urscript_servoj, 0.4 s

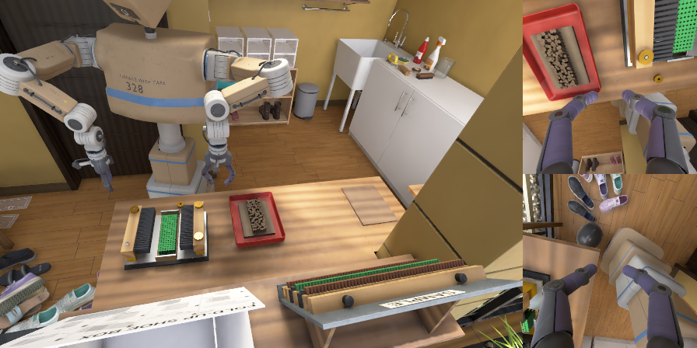R joints 99 9 -127 107 -54 -2 -23, 325 -143 882, 0 1 -100, -89 -46 0, 38, tips 0 -28 146, 0 27 146. L joints 113 44 -120 118 -71 8 -101, 344 303 986, -1 0 -100, 13 -99 0, 35, tips 0 27 146, 0 -25 146. Torso joints 569. Base. Camera 1042 456 1689, -74 0 -68, -8 99 8
servoj([1.7225, 0.1646, -2.2115, 1.8755, -0.9349, -0.0388, -0.4018]) # right
rq_move(179) # right
set_thumb([0.000, -0.028, 0.146]) # right
set_index([0.000, 0.027, 0.146]) # right
servoj([1.9698, 0.7696, -2.0899, 2.0667, -1.2305, 0.1328, -1.7620]) # left
rq_move(183) # left
set_thumb([0.000, 0.027, 0.146]) # left
set_index([0.000, -0.025, 0.146]) # left
set_torso([0.569])
set_base([0.000, 0.000, 0.0000])

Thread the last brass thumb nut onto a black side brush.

servoj([1.7231, 0.1636, -2.2110, 1.8780, -0.9361, -0.0404, -0.3989]) # right
servoj([1.9706, 0.7717, -2.0897, 2.0698, -1.2305, 0.1320, -1.7610]) # left
set_thumb([0.000, 0.026, 0.146]) # left
set_index([0.000, -0.026, 0.146]) # left
set_base([-0.004, 0.036, 0.2128])
